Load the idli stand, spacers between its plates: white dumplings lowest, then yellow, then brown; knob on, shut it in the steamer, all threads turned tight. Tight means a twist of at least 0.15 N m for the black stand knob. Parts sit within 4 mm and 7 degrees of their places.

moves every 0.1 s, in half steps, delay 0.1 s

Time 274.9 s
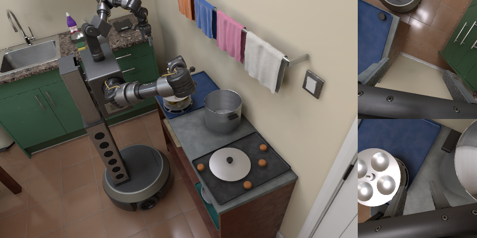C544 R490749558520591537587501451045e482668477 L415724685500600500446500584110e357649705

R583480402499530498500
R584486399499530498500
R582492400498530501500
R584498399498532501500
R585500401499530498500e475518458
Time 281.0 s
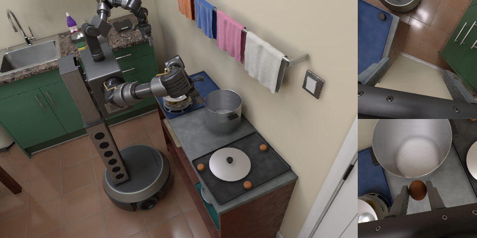C544 R499745536542590512528500404035e477661473 L415724685500600500446500584110e357649705

R424514609501490502500e505450653
R427516610501490502500e493460657
R429516610501488502500e486478653
R429518611501488502500e480494646
R433518610500490500500e472502642
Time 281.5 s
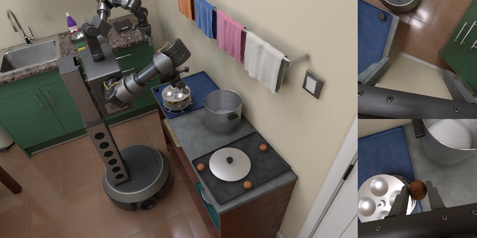C544 R479748566540590516537500407035e478650513 L415724685500600500446500584110e357649705

R435522610500490500500e467512631
R438524611500490500500e462518622
R443526601501490502500e463524605
R452526588501492502500e468526587
R467528562502494499500e476526564
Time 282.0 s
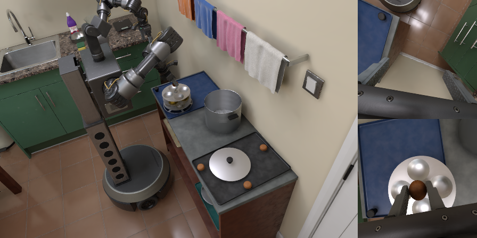C544 R461755597537591519546500411035e468655552 L415724685500600500446500584110e357649705

R480530537502496499500
R492524515
hold
hold
hold
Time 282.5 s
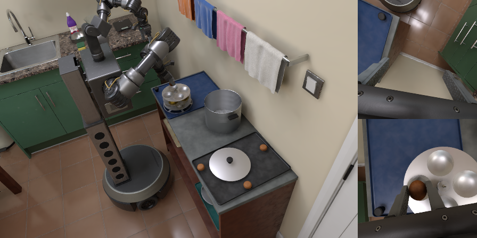C544 R458761604537591520547500412035e466659558 L415724685500600500446500584110e357649705

hold
R502516499
R504534499
R502538499
R500530500
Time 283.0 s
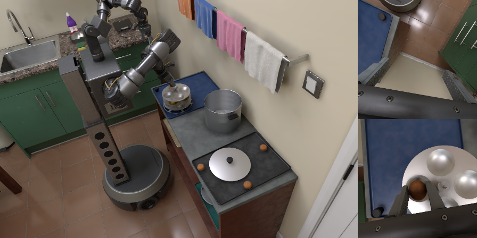C544 R458764604537591520547500412035e467662559 L415724685500600500446500584110e357649705

R498516501
hold
hold
hold
R502500499500500500511
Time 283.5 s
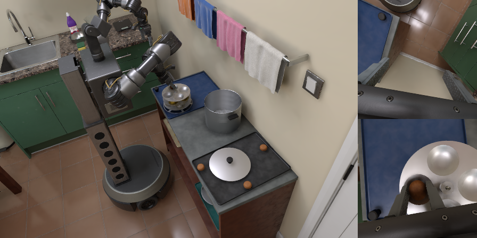C544 R458768604537591520548500412035e467665561 L415724685500600500446500584110e357649705

hold
hold
hold
R499496498
R499472498
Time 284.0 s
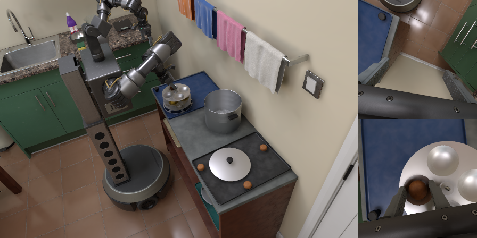C544 R458768604537591520548500412046e467665561 L415724685500600500446500584110e357649705

R503448495
R518444478500506500500
R534452454500512500500
R553460427500518500500e525460423
R570466408500522500500e532464405
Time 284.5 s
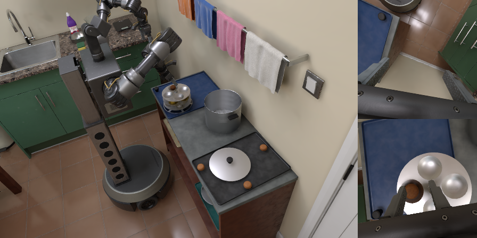C544 R463756598538591518542500409046e469657553 L415724685500600499446500584110e357649705

R575474398500526500500e535476395
R574480394500526500500e534486391
R574484394498526501500e529492389
R574486392498526501500e522496389
R571486390500526500500
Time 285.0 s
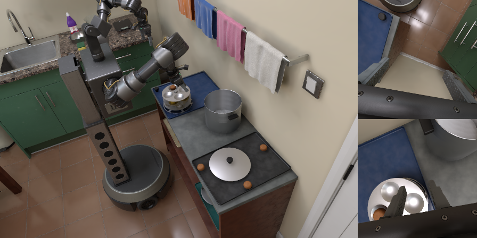C544 R483750570541591509521500402046e477651525 L415724685500600500446500584110e357649705

R569486391500526500500
R569486389498528499500
R566486388498528499500e495508389
R564486388500526500500e486510391
R564486386500526500500
